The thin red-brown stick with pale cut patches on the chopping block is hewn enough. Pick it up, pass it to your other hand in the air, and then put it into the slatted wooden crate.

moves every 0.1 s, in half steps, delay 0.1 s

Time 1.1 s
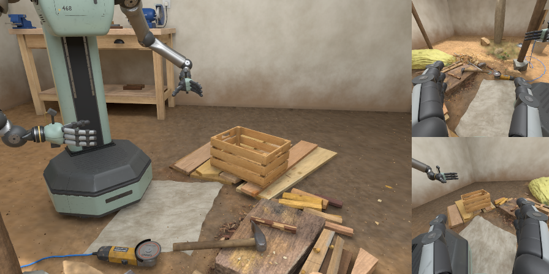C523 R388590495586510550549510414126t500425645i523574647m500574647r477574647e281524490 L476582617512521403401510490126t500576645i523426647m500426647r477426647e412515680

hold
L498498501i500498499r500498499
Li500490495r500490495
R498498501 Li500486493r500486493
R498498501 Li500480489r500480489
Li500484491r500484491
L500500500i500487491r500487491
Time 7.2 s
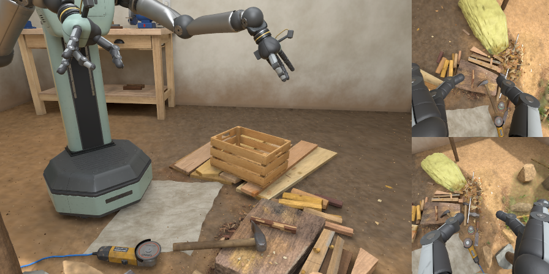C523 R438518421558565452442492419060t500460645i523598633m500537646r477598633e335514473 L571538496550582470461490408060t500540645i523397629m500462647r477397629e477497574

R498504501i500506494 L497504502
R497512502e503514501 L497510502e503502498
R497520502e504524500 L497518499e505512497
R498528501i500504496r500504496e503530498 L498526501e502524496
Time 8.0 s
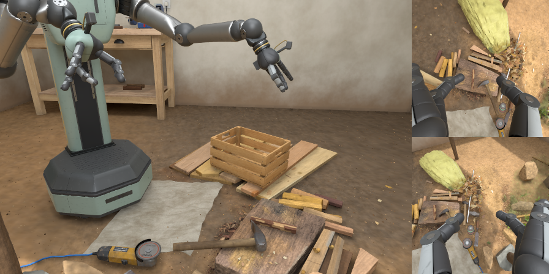C523 R438528421558565452442492419060t500460645i523598633m500537646r477597634e335523473 L571549496550582470461490408060t500540645i523397629m500462647r477397629e478505575

R498548501i500504496r500504496e496542500 L498546501e500538496
R498538501e502540499 L496536500e500536496
R497534502e503538498 L497534502e500536496
R498536501e502538499 L497536502e500536496
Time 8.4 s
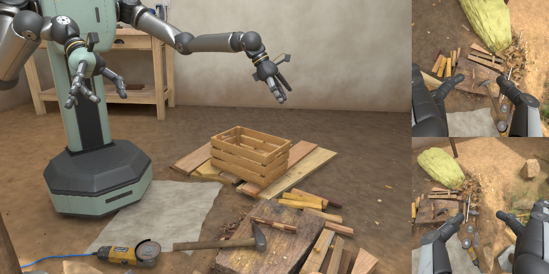C523 R438539421558566452442492419060t500460645i523598633m500537646r477597634e334533474 L571559496550582470461490408060t500540645i523397629m500462647r477397629e478515575

R497538499i500504496e500538500 L498538501e500534496
R498538501r500504497e502538499 L498536501e501534494
R498536501e502538499 L498536501e502534496
R498540501e500540500 L497538502e501536497
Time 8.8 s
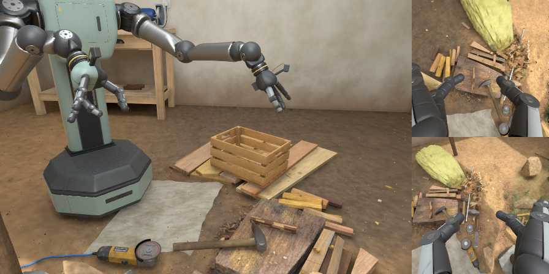C523 R438548421558565452442492419060t500460645i523598633m500537646r477598634e334542474 L571568496550582470461490408060t500540645i523397629m500462647r477397629e477524575

R498540501i500506494r500504496e500540500 L497538502e500536496
R498538501e501538497 L498536501e500536496
R498538501i500504496r500504497e501540497 L497538499e500536496
R498538501i500504496e502540499 L496538500e500536496
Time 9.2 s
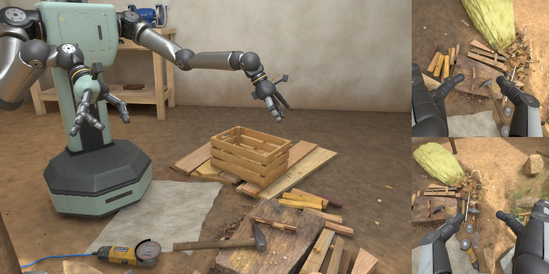C523 R438558421558565452442492419060t500460645i523599632m500537646r477599632e334553473 L571578496550582470461490408060t500540645i523397629m500462647r477397629e478535575

R498536501e502538499 L497536502e501536497
R497536502i500504496e502538499 L499536503e501536497
R498540501e500542500 L498540501e500536496
R498540501e500540500 L497538499e500536496
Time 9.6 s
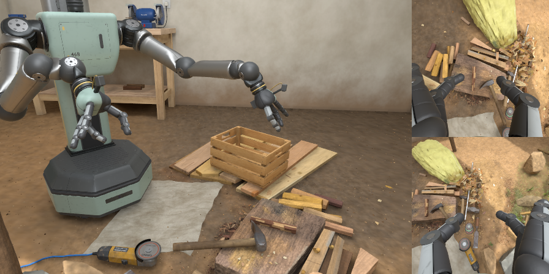C523 R438565422558565452442492419060t500460645i523598633m500537646r477603629e335559473 L571586496550582470461490408060t500540645i523397629m500462647r477397629e478542575

R498538501e502538499 L498536501e500536496
R498536501i500504496e502538499 L498534501e501536497
R498540501e502540499 L497538502e501538497
R498542501e500540500 L498540501e501538497
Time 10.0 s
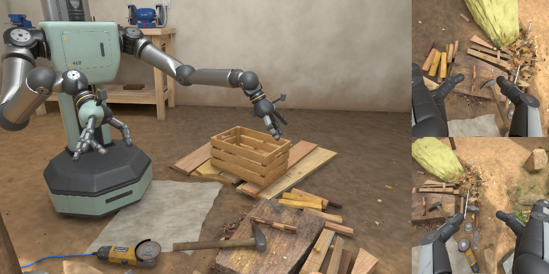C523 R438575422558566452442492419060t500460645i523598633m500537646r477603629e335568473 L571595496550582470461490408060t500540645i523397629m500462647r477397629e478550575

R498538501e502540499 L498540501e500538496
R498538501i500504496e502540499 L498536501e500538496
R498538501e502540499 L497538502e501538497
R497538499e500540500 L497538502e501538497
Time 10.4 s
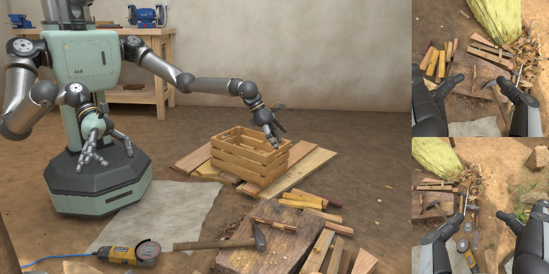C523 R438585422558566452442492419060t500460645i523598633m500537646r477603629e335580473 L571605496549582470461490408060t500540645i523397629m500462647r477397629e478562575

R497536499e502538499 L498536501e501536497
R498540501i500504496e502540499 L498540501e500538496
R500540500e500540500 L498540501e500538496
R498538501e500540500 L498538501e501536497
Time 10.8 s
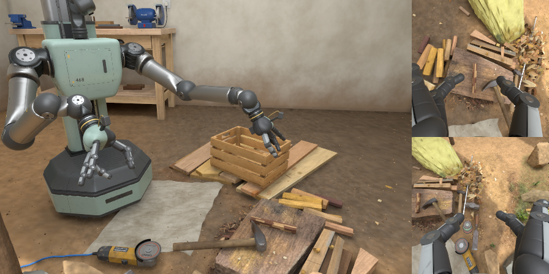C523 R438593421558566452442492419060t500460645i523598634m500537646r477603629e335587473 L571613496550582470461490408060t500540645i523397629m500462647r477397629e478569575

R498538501e500540500 L498536501e501536497
R498540501e500540500 L498538501e501538497
R498540501i500504496e500540500 L497538499e500538496
R498536501e502538499 L498536501e501538497
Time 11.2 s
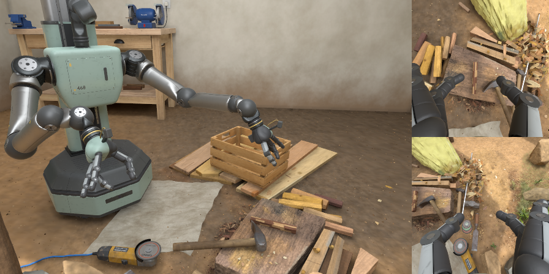C523 R438602421558566452442492419060t500460645i523597634m500537646r477603629e335596473 L571622496550582470461490408060t500540645i523397629m500462647r477397629e478578575

R498530501e506536499 L498528501e501536497
R500522500e508530498 L498522501e501530497
R498516501i500504497e506520499 L498514501e501518497
R498508501e502512499 L498508501e501508497
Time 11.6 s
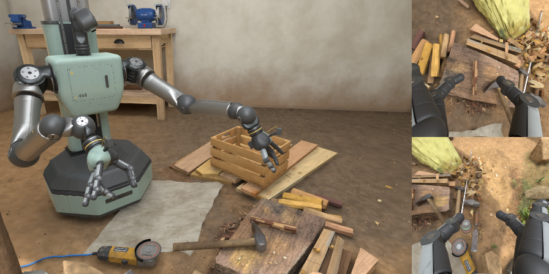C523 R438608421558565452442492419060t500460645i523597634m500537646r477603629e335604473 L571629496550582470461490408060t500540645i523397629m500462647r477397629e478586574

hold
Ri500504496
Ri500504497
hold
R498500501
